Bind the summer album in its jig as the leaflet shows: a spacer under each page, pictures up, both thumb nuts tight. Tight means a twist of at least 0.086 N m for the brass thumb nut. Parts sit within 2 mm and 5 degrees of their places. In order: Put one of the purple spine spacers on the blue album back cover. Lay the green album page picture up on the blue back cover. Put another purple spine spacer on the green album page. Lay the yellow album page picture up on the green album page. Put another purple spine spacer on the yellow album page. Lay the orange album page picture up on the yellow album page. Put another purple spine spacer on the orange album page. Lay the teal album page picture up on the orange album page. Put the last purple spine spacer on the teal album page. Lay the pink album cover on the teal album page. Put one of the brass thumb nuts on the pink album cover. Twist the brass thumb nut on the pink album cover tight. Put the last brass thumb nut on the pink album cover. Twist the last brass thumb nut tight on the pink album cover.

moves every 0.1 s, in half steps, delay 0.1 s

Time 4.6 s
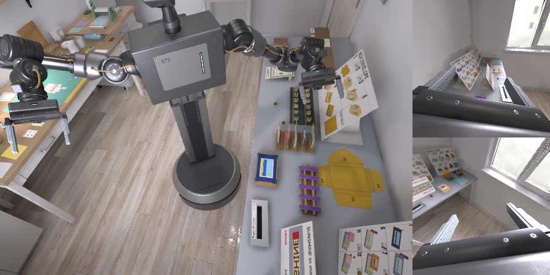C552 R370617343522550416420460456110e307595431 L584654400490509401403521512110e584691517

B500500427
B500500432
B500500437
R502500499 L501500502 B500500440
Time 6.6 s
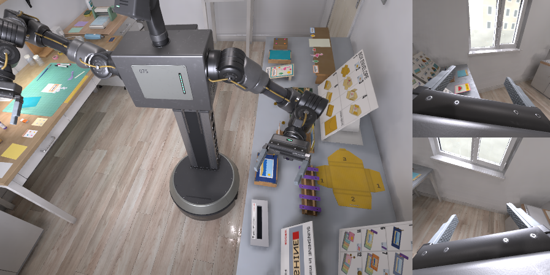C552 R314617367483550415408460495110e296594482 L532654327448509415418521553110e582691432

B565500499
B561500499
B554500500
B544500500
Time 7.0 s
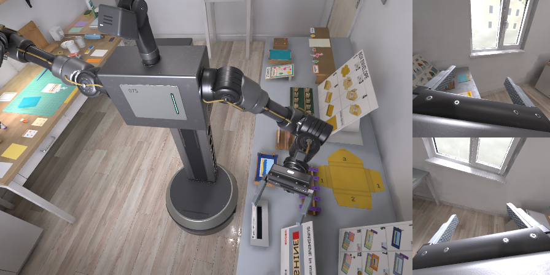C552 R309617341483550415408460495110e292594456 L527654301448509415418521553110e577691405

B532500500
B519500499
B507500501
B500500506
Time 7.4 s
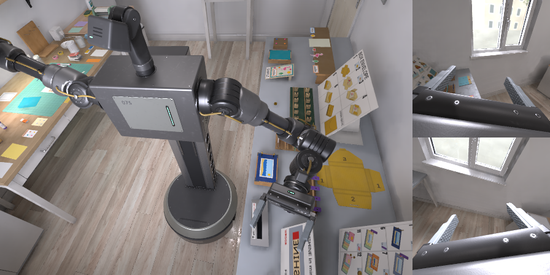C552 R307617329483550415408460495110e289594442 L525654289448509415418521553110e575691391

B499500513
B499500521
R501502494 L501502497 B500500528
L502502496 B500500536
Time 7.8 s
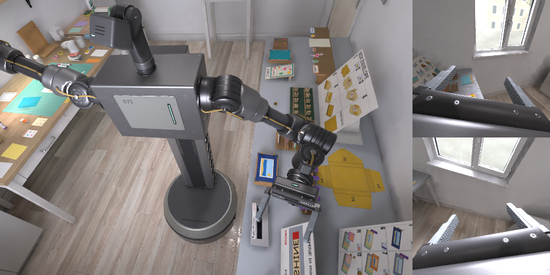C552 R311617326487550414409460491110e289594437 L530654294451509413416521549110e576691395

R501500497 L503500501 B500500542
B500500549
R501498502 B500500554
B500500560
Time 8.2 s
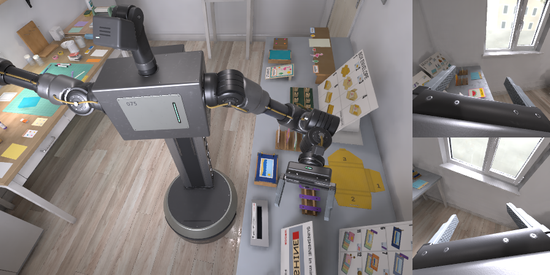C552 R325617310498550413410460480110e288593419 L546654307463509408410521538110e578691412

R502500496 B500500565
B500500570
L501500502 B500500574
L502500503 B500500578
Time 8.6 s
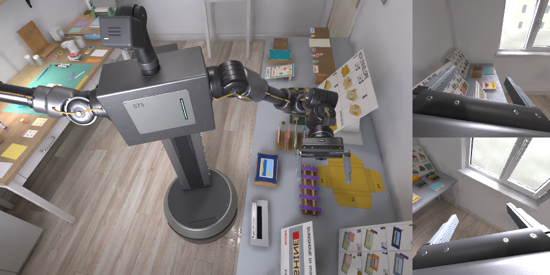C552 R349617289514550414416460463110e292593391 L566654329481509402404521520110e578691437

B500500581
B500500584
B500500586
B500500589
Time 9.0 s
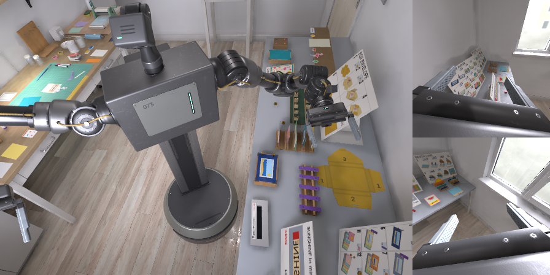C552 R382617272534550420427460444110e303593358 L585654362505509400402521497110e570691469

R501500502 B500500589
B500500588
B500500588
B500500588
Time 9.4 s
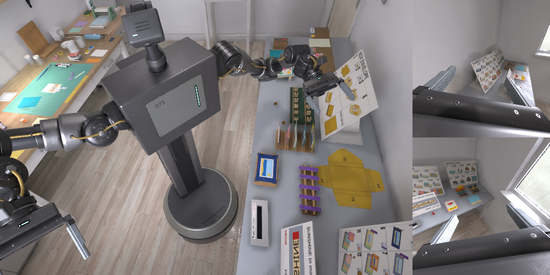C552 R423617262553550431443460428110e324593325 L595654400530509405406521473110e554691500

B500500586
B500500584
B500500580
B500500576
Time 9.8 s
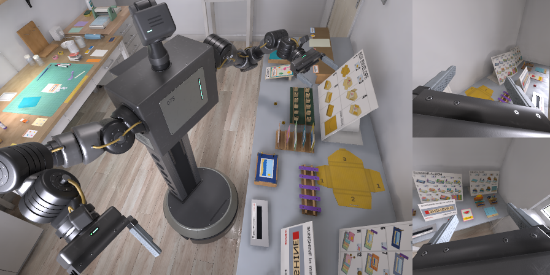C552 R462617263568550446463460416110e351593300 L596654439552509415416521451110e531691526

B500500572
B500500568
B500500563
B500500557
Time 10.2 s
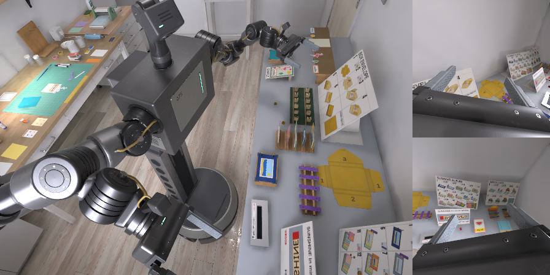C552 R494617271578550461481460410110e379593284 L589654471568509427427521434110e507691543

B500500551
R497500499 L499500498 B500500544
L501500497 B500500537
B500500530
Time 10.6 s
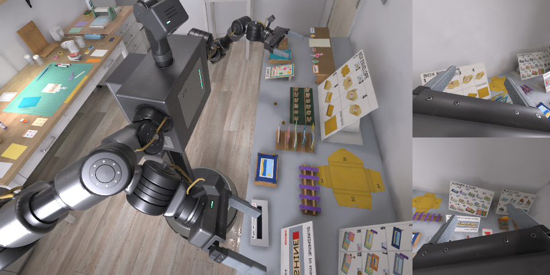C552 R515617280582550473494460408110e400593276 L581654491578509438438521425110e488691552

R499500498 B500500523
B500500517
R497500499 L501500497 B500500509
hold
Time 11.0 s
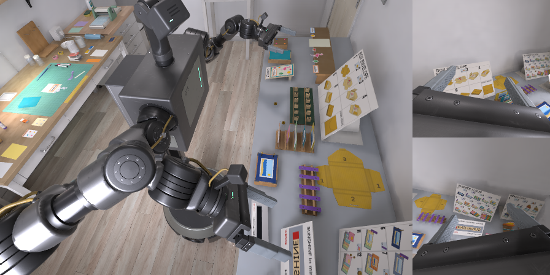C552 R524617285584550478499460408110e411593274 L576654500582509443442521421110e479691555

hold
hold
hold
hold
hold
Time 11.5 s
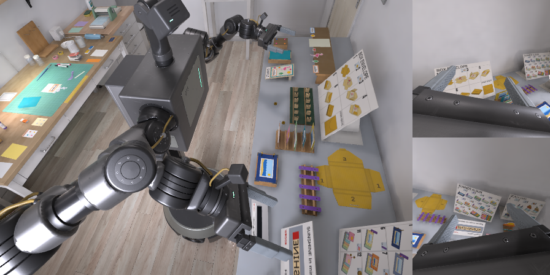C552 R523617285584550478500460408110e412594273 L576654500582509443443521421110e478691555

R502502499
R502506496504498500500
R507510493507498500500
R512516490512496500500
R519524488515494498500e511544479
